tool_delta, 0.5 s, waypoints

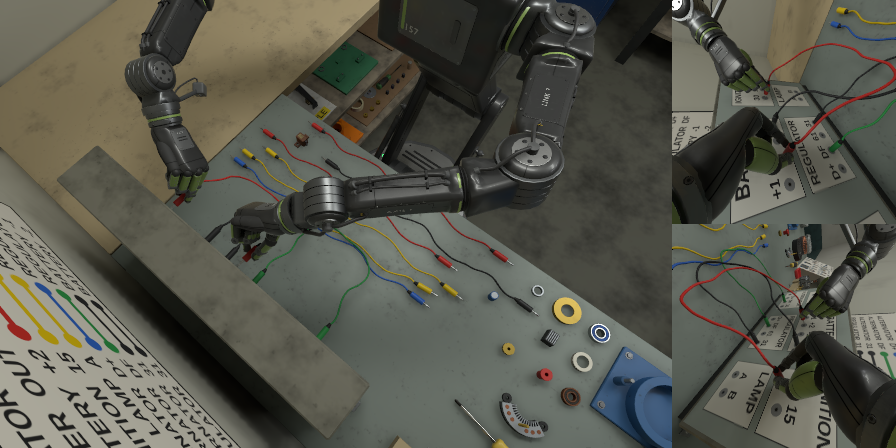R -336 714 356, -38 79 -48, 79 1 -61, 1, tips 16 35 124, 16 58 127, 6 44 64, -10 42 58, -22 41 53. L -190 714 236, -38 79 -48, 78 0 -62, 1, tips 13 -36 125, 16 -58 126, 6 -45 63, -10 -43 56, -22 -42 51. Base. Camera 922, -4 93 37, 100 5 0

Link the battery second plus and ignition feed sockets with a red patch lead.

R500500500500500500499t501508498i501491497m500500500r500500500l500500500 L497501503504500506499t501492498i501507498m500500501r500501501l501501501 B500500500
